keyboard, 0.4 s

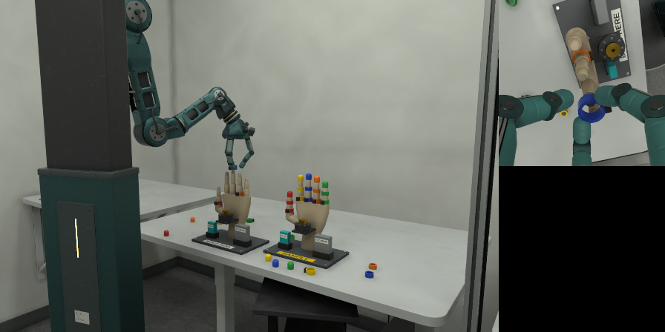R -47 189 1409, -1 100 -2, -99 -1 -10, 25, tips 0 -18 150, 20 12 152, -18 11 151. Base. Camera 459, 0 14 99, 100 0 0

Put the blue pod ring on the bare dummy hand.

> a1 f17 x15
